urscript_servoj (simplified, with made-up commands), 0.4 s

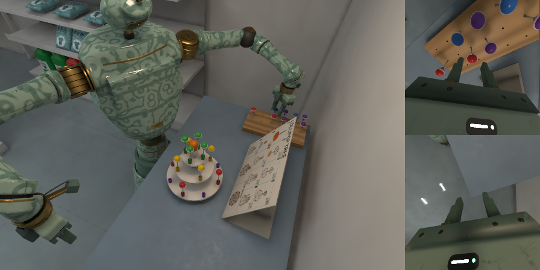R joints 126 58 -121 81 141 -107 119, 497 -428 304, 0 2 -100, 92 40 1, 45. L joints 78 82 -88 80 126 -92 -81, 388 556 129, -2 -15 -99, 97 -25 1, 41. Torso joints 398. Base. Camera 856 -257 892, -54 39 -74, 58 81 1
right: servoj([2.1912, 1.0165, -2.1153, 1.4104, 2.4651, -1.8706, 2.0726])
right: rq_move(150)
left: servoj([1.3618, 1.4378, -1.5442, 1.4031, 2.2012, -1.6002, -1.4175])
left: rq_move(161)
set_torso([0.398])
set_base([0.000, 0.000, 0.0000])

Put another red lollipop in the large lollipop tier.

left: servoj([1.2897, 1.4116, -1.5649, 1.3882, 2.1604, -1.4804, -1.4675])
set_base([0.000, 0.000, -0.0002])
